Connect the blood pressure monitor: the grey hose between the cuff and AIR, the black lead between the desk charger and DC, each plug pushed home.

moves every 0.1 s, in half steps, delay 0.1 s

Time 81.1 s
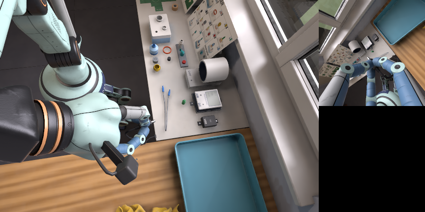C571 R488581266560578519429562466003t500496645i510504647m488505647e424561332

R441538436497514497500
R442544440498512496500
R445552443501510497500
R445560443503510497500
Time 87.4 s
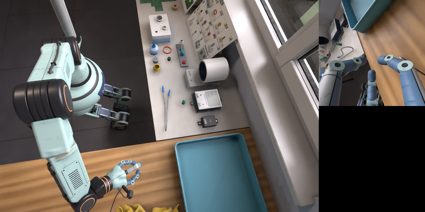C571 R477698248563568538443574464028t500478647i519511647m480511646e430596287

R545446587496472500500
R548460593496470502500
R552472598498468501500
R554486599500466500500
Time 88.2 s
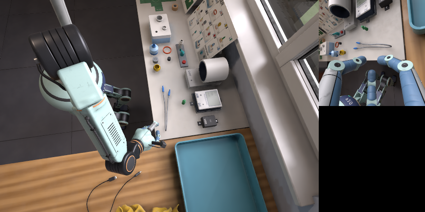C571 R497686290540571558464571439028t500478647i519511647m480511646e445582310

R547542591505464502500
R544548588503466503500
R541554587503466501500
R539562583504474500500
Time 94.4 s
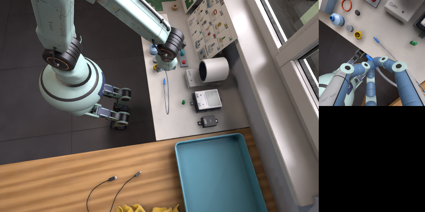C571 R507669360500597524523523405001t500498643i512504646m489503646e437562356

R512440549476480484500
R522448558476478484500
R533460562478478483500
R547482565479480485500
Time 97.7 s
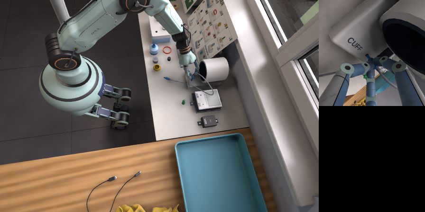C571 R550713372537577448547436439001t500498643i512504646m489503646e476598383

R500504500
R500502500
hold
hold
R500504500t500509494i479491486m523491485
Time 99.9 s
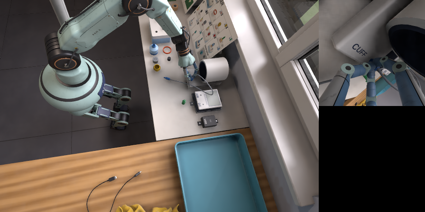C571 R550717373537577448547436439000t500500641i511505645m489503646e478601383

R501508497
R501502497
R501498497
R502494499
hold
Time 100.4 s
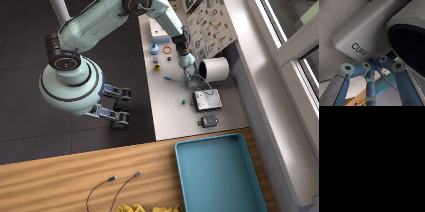C571 R550717372537577448547436439000t500499642i511503646m489502646e477600383

hold
Ri473489481m529490479
hold
Rt500509494i479492486m522491485
Rt500503498i492497496m508497496
Rt500499500i501500500m499500500
Rt500497500i503501500m498502500
Rt500495500i504502500m496503500
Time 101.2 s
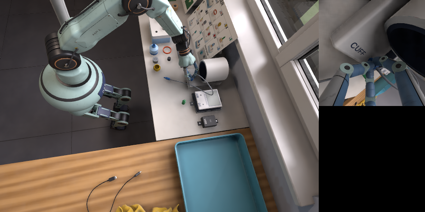C571 R550716372537577448547436439003t500497643i513503646m487502646e477600383

Rt500485502i508508500m492508500
Rt500485503i506507500m493509500
Rt500488503i503505500m497506500
Rm500503501
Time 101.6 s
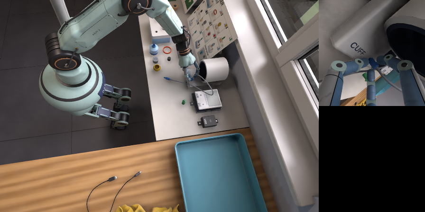C571 R550716372537577448547436439024t500483645i519510646m481510646e477600383

hold
Rt500497501
hold
R498500501t500496502i500501501
R494490507
R489478515t500495502
R483468522498500501500t500498501
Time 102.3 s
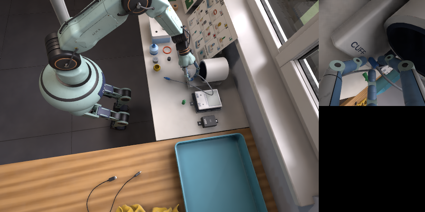C571 R549715373537577448547436439028t500478647i519511647m481511647e477599383

R480464526498500505500t500501500
R479470517497500514500t500502499
R480482509497500523500
R479490502499500529500
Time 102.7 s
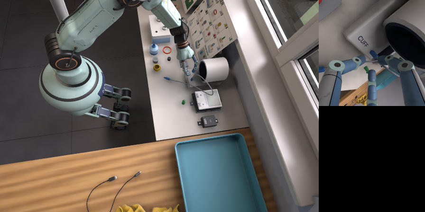C571 R545708377533578447550438440029t500477647i519511647m481511647e473594385

R479496496501502534500
R480500493507502536500
R482502493511500537500
R483502490512500534500
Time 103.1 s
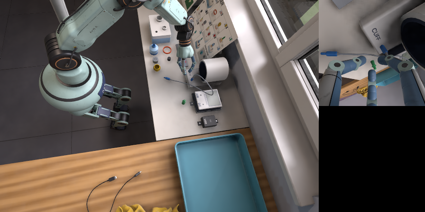C571 R540707377513584448563452439028t500478647i519511647m481511647e474595384

R483504490516500532500
R484504492520500533500
R485504491522498532500
R487504490525498529500
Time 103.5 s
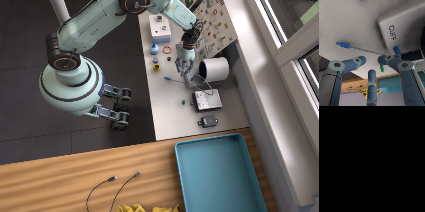C571 R535708375492590458573477436028t500478647i519511647m481511647e477597379

R487506490526498526500
R485506489527498523500
R485506491529498523500
R487506490530498520500
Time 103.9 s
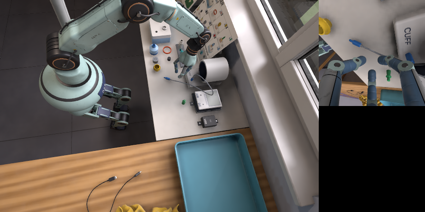C571 R532709374474593475576504436028t500478647i519511647m481511647e480600374

R487508490532498519500
R487508490533498517500
R488508492534498514500
R486508493535498511500
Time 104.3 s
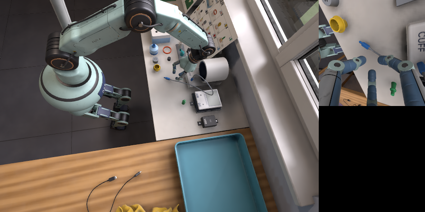C571 R529711372460592496575530441028t500478647i519511647m481511647e483603367

R488508492535498511500
R489510494534498509500
R486516497533498506500
R484526503523500503500
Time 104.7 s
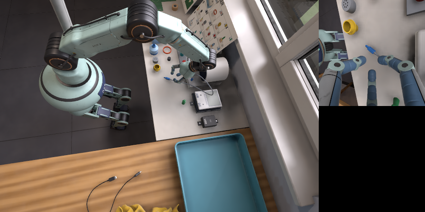C571 R526712371453586518573550453028t500478647i519511647m481511647e485608359

R483534505512500503500
R485532506
R490522506
R495512504
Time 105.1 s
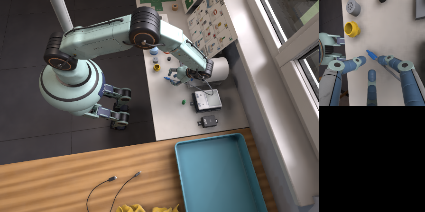C571 R522719372450582528572557460028t500478647i519511647m481511647e487611357

R498504501
hold
hold
R494506502500502500500
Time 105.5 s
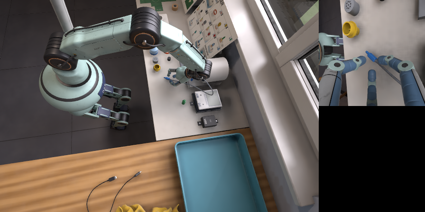C571 R521720373450582528572557460028t500478647i519511647m481511647e487612357

R492514506501502502500
R488520507503502501500
R488524507503504501500
R488522507
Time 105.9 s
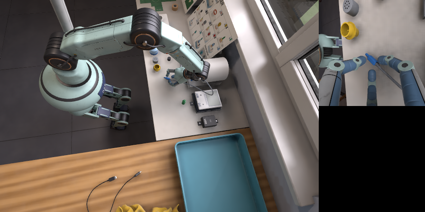C571 R519723374450582529571558459028t500478647i519511647m481511647e487613357

R489516505501502502500
R494508502
R498504501
Rm499501500
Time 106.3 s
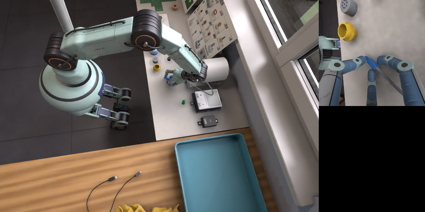C571 R518726375450581530570559458026t500478647i519510646m482510646e488614357

hold
Rt500505500i496499500m504498500
R498506501
R500510500t500505500i496498500
Rt500505500i496499501m504499501
Rt500505500i497500501
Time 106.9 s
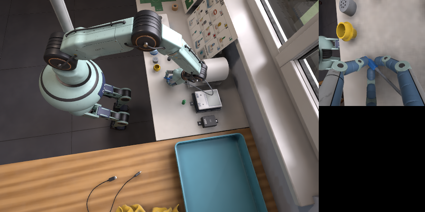C571 R518727375450581530570559458015t500483647i514506646m486506645e488614357

R498504501t500505500i496500501m504500501
Rt500502499i497501499m503501499
Rt500507496i491497495m509497495
Rt500511493i485494491m515494491
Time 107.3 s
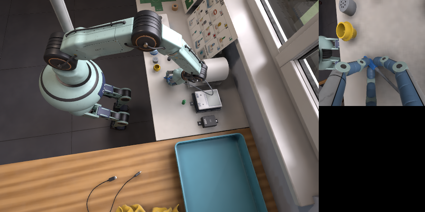C571 R518727375450581530570559458011t500486647i512505646m487505646e488615357

Rt500512494i485493491m515493491
hold
R500498500t500510495
R500492500
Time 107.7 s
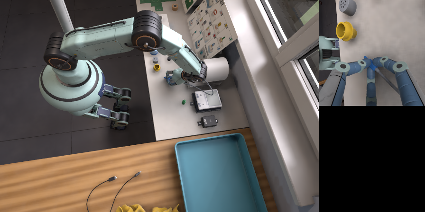C571 R518727375450581531569559459008t500489645i511504645m488504645e488615357

R500480500t500508495i485494491m515494491
R501468497
R502456495t500504498i484494491m516494491
R501452491
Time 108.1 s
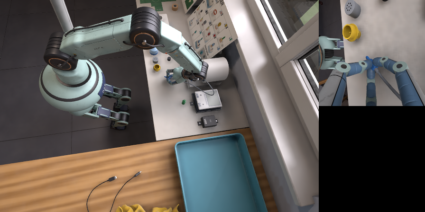C571 R518722374450581530570559458005t500492643i511504645m489504645e487612357

R500460494
R500472496i484495491
R501486497m517494491
Ri483495491
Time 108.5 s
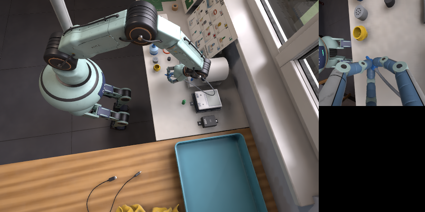C571 R518714373450581530570559458005t500492644i511504645m489504645e484606357

Rm517495490
Rt500504499
R499500498i483496490
R501494493505498496500t500503499i482496490
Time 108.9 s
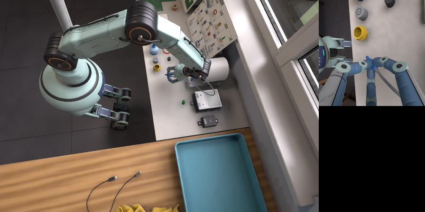C571 R518714373450581530569559458005t500492644i511504645m489504645e484606357

R503488488510494492500m518495490
R507478480515492483500
R508470473518490475500
R510468468519486473500m518496490
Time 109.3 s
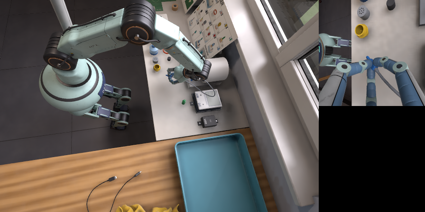C571 R519710370456583535577555467005t500492644i511505645m489504645e482603354

R513470469518486471500
R517470469517486469500i482496490
R519472468515484468500t500502499
R519474468513484469500m518496490
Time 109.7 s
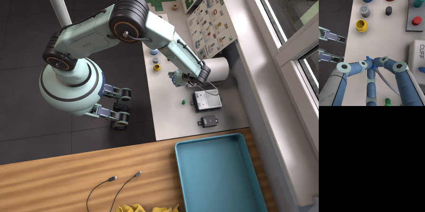C571 R523704363471586543590539483005t500492644i511505645m489505645e477595349

R522476469511484469500
R524478470508484468500
R525480472506484467500i482497490
R528482473503484466500t500501500
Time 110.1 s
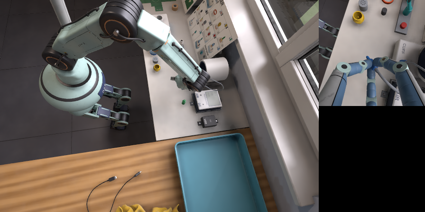C571 R528699357486587547598518497005t500492644i511505645m489505645e472590345

R530484472501482467500
R530486474499480468500
R533488475499480468500
R535492479499482468500
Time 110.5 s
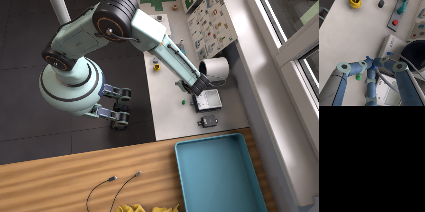C571 R536695351501588547599493512006t500492644i511505645m489505645e470587343

R535494479498482468500t500501500
R536498478493480468500i481497490m519497489
R538500482494478470500
R539502484494478470500
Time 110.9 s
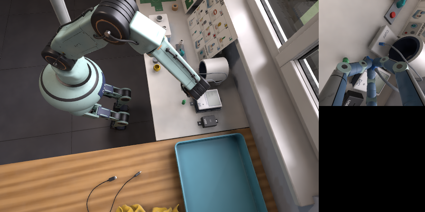C571 R544694346515587546592470527006t500492644i511505645m489505645e469587341

R541506485492478471500
R540510487490478472500
R541512489490478472500
R540516492488478472500m520497489
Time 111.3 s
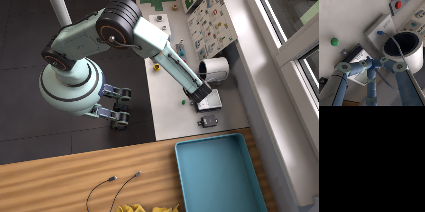C571 R553696343526586545577454544006t500492644i511505645m489505645e471590340

R536522493487478473500
R529530497490484480500i481497489
R519536499495490487500
R511532500497494493500
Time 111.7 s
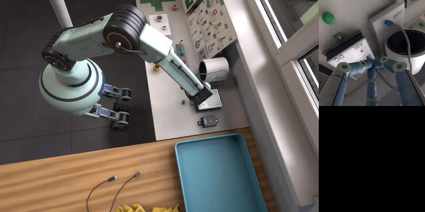C571 R561701342533584543561446558006t500492644i511505645m489505645e475595339

R502524499498498496500
R500512500
R500504500
hold
